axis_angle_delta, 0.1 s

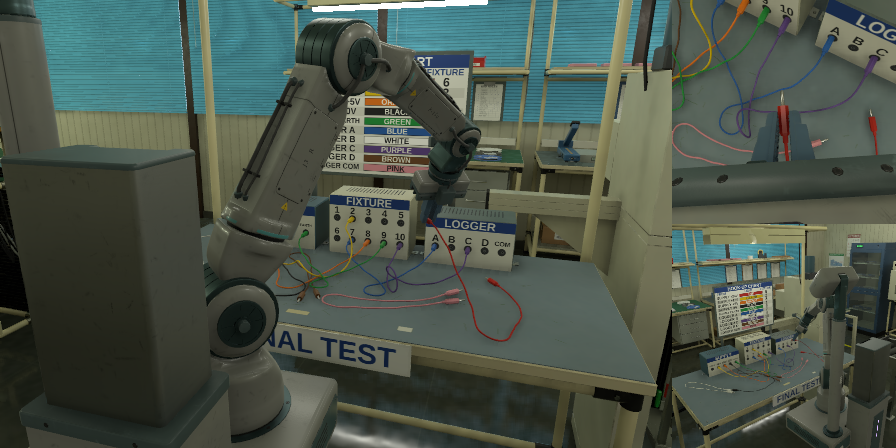R 574 -227 179, 44 24 -87, 49 -87 1, 10. Base. Camera -499 -311 466, 93 26 -28, 27 -96 0

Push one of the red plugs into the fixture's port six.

position: 1.3 6.7 0.1; rotation: 0.00 0.00 -1.00 5.5; gripper: 0.0
base: 0.0 0.0 0.0
